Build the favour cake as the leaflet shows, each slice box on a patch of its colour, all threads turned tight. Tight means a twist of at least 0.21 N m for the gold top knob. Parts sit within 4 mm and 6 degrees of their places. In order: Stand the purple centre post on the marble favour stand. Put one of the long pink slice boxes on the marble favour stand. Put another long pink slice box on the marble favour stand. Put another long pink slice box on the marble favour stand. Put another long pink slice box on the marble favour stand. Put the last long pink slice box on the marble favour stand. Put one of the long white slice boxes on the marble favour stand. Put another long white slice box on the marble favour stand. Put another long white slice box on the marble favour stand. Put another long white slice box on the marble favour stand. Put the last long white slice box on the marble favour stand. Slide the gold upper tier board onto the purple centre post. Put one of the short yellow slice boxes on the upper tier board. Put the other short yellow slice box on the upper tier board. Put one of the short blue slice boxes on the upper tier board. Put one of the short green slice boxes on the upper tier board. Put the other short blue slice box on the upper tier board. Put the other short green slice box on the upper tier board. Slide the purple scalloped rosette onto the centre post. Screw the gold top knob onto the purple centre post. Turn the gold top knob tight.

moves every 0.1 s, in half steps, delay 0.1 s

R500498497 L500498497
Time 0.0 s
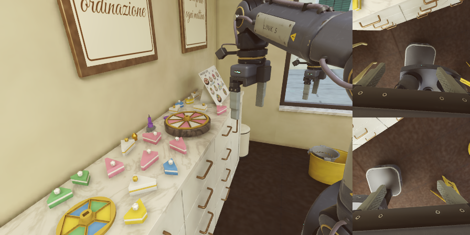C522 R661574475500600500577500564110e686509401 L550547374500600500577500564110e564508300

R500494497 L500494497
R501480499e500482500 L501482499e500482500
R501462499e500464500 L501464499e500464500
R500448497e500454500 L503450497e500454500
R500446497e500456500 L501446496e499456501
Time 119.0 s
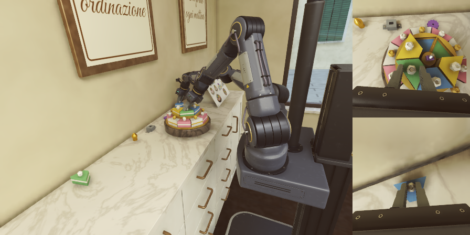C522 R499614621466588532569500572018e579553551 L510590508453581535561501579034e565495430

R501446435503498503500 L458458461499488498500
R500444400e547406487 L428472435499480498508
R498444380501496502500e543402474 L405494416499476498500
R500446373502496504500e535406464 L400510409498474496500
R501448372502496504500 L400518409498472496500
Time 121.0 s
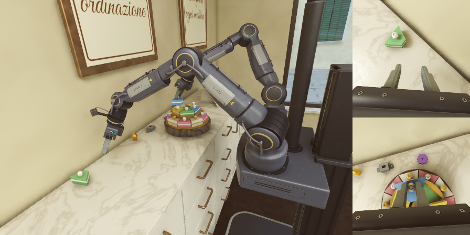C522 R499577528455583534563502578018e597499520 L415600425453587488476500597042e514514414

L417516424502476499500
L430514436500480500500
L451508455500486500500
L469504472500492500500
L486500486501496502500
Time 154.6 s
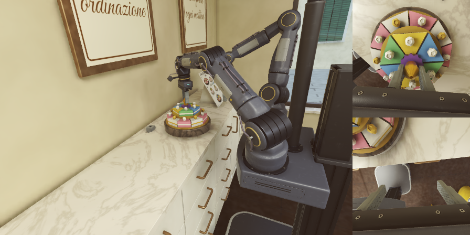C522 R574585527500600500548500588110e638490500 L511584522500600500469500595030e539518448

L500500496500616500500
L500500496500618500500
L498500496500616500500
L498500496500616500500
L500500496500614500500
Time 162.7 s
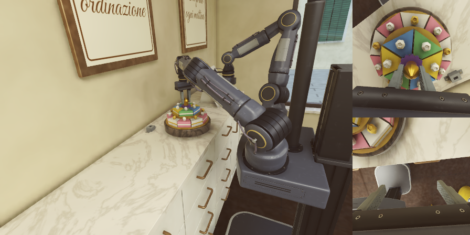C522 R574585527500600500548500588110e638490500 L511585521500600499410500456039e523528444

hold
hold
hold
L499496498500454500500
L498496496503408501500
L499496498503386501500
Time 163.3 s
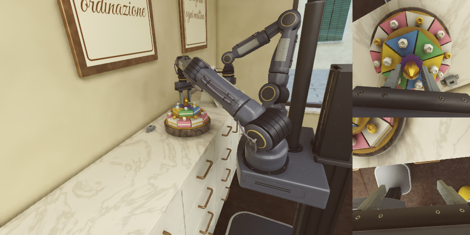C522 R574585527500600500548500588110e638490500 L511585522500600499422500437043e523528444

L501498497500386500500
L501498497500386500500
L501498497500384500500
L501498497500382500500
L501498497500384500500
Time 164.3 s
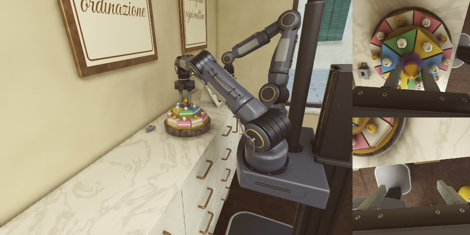C522 R574585527500600500548500588110e638490500 L511585521500600500592500461043e529522445

L501498497500384500500
L501498497500386500500
L500498496500386500500
L500498496500384500500
L500498496500384500500
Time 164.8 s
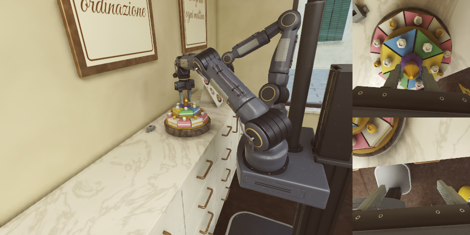C522 R574585527500600500548500588110e638490500 L511585521500600500580500560043e533520446

L502498499500386500500
L501498497500382500500
L501500497500386500500
L500498496500392500460
L501498497500430500460
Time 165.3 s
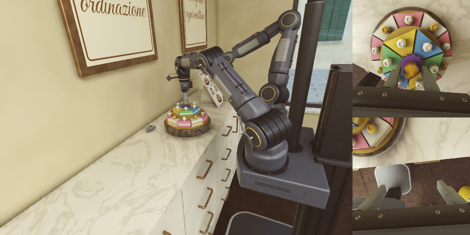C522 R574585527500600500548500588110e638490500 L511585521500600500491500600043e538519448

L501498497500472500460
L501500497500496500463
hold
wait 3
L500500496501546502500e487502495
L500502496499592503500
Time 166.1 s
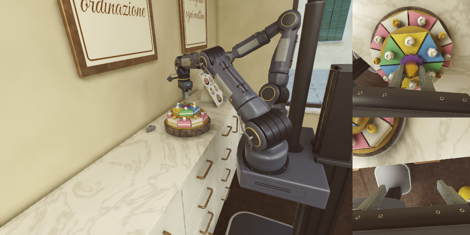C522 R574585527500600500548500588110e638490500 L511585522501600500470500595030e539518449

L500502496501616502500
L500502496500614500500
L500502496500618500500
L500502496498618501500
L500502496498616501500
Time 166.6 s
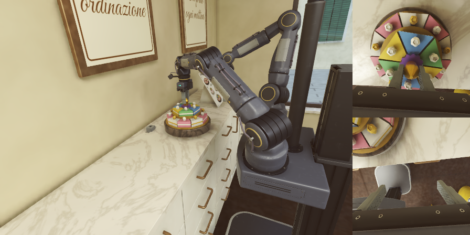C522 R574585527500600500548500588110e638490500 L511585521500600501558500581030e535519446

L500502496500616500500
L500502496500618500500
L500502496500618500500
L501502497498616501500
L500502496498618501500
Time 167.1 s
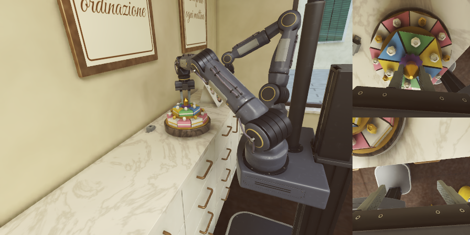C522 R574585527500600500548500588110e638490500 L511585521500600501600500492030e531521445

L500502496500618500500
L500502496500616500500
L500502496500618500500
L500502496500614500500
L500502496500614500500
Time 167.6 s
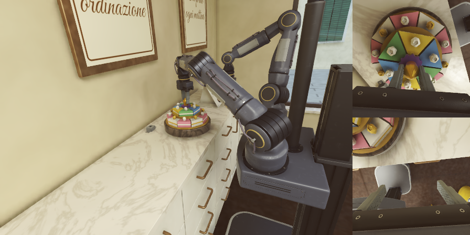C522 R574585527500600500548500588110e638490500 L511585521501600500542500409030e527523444

L500502496500616500500
L500502496500618500500e483516501
L501502497500618500500
L500502496500618500500
L500502496500610500513
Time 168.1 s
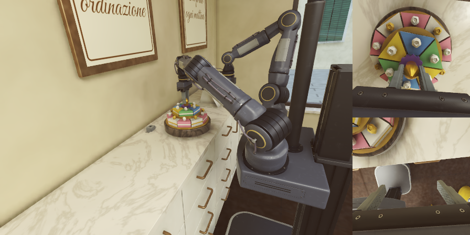C522 R574585527500600500548500588110e638490500 L511585521500600500445500417030e524526444

L500502496498570501500
hold
hold
hold
hold
L502498499502454499500
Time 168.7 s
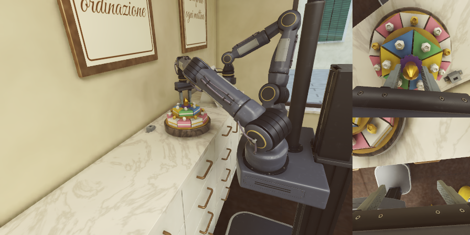C522 R574585527500600500548500588110e638490500 L511586521500600499410499456043e523528444

L501496502502408499500
L500496500502386499500
L502496499503384501500
L501498497501382502500e506492500
L501498497500382500500
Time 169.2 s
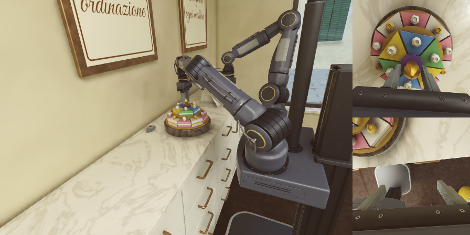C522 R574585527500600500548500588110e638490500 L511585522500600500462501408043e525526444

L500500496500382500500
L500498496500384500500
L501496497500386500500
L501498497500384500500
L501498497500386500500
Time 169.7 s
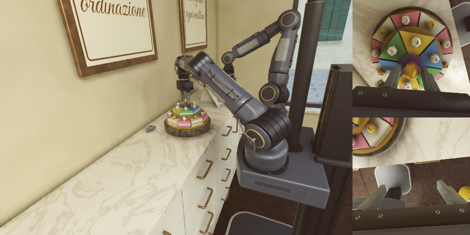C522 R574585527500600500548500588110e638490500 L511585522500600500561500421043e528523445

L501498497500384500500
L500498496501384502500
L501498497501384502500
L500498496500384500500
L501498497500386500500
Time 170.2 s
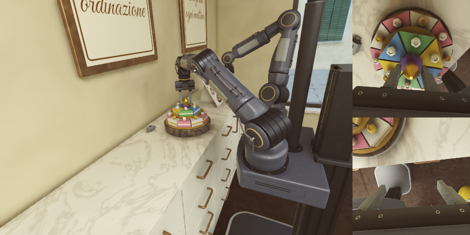C522 R574585527500600500548500588110e638490500 L511585522499600500599501512043e532521446

L501500497500386500500
L503500497500384500500
L503498497502384499500
L500498496502382499500
L500498496500384500500e509500505
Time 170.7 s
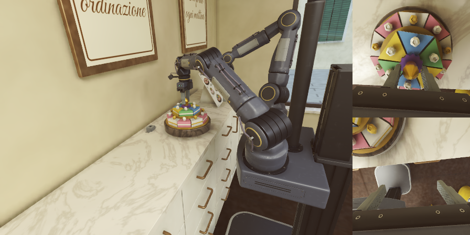C522 R574585527500600500548500588110e638490500 L511585522500600499540501591043e536519448

L501498497500392500460
L501498497500432500460
L501498497501474502460
hold
L501498497500500500469
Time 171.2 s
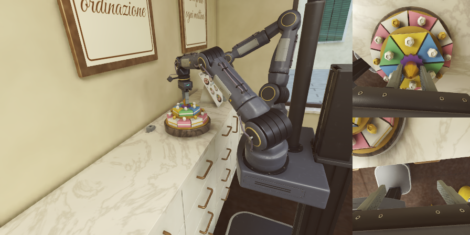C522 R574585527500600500548500588110e638490500 L511585522500600499470501595031e538519449

hold
hold
hold
L501500497503546501500
L500500496503594501500
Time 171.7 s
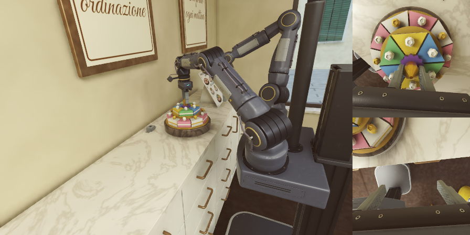C522 R574585527500600500548500588110e638490500 L511585522500600499469501595031e538519449

L500500496502614499500
L501500497502614499500
L501500497500616500500
L501500497500616500500
L501500497500618500500
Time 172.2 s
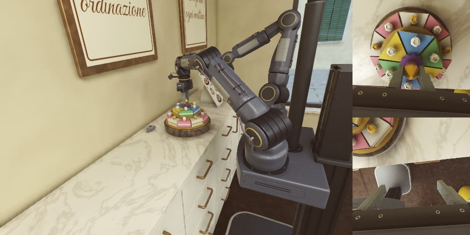C522 R574585527500600500548500588110e638490500 L511585521500600500558500581031e535519447

L501500497500618500500
L501500497499614498500
L500500496499614498500
L502500495499616498500
L502500495500618500500
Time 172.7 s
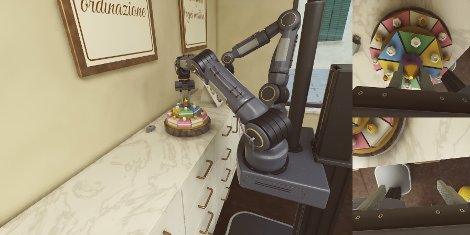C522 R574585527500600500548500588110e638490500 L511585522500600500600500492031e531521446

L502500495499618498500
L500500496499614498500
L500500496499614498500e480518499
L502500495500614500500
L500500496498616501500
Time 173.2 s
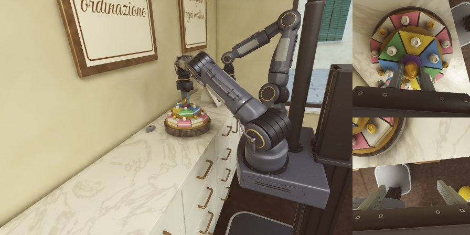C522 R574585527500600500548500588110e638490500 L511585522500600500543500410031e527524444

L500500496498616501500
L500500496497618499500
L500500496497610499500
L500500496498572501500
hold
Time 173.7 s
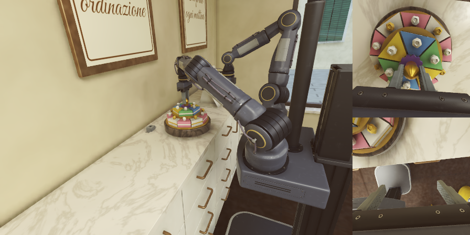C522 R574585527500600500548500588110e638490500 L511585521500600500446500416031e524527444

hold
hold
L500500496500486500500
L500500496498472501519
L502500495498476501500
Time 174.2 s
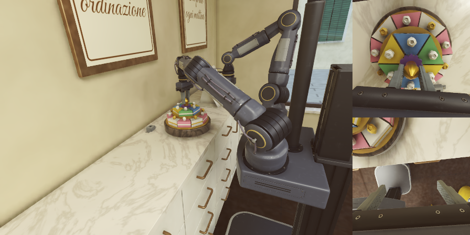C522 R574585527500600500548500588110e638490500 L511585521500600499439500421031e524527444

hold
hold
L501498497
hold
hold
